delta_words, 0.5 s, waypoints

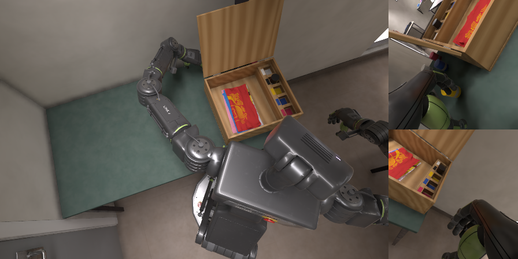R 550 981 350, 0 100 0, -19 0 98, 38, tips 8 6 124, 21 62 125, 4 57 125, -12 58 122, -28 59 109. L -33 1105 722, 1 98 20, -100 0 6, 58, tips 15 -10 125, 24 -84 125, 6 -83 125, -10 -40 66, -21 -39 60. Base. Camera 1194, -3 95 32, 100 3 0

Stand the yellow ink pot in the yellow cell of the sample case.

R right 1t500500500i500500500m500500500r500500500l500500500 L right 81 down 16 away 37 ccw 1 close 1t500500500i500500500m500500500r500500500l500500500 B500500500
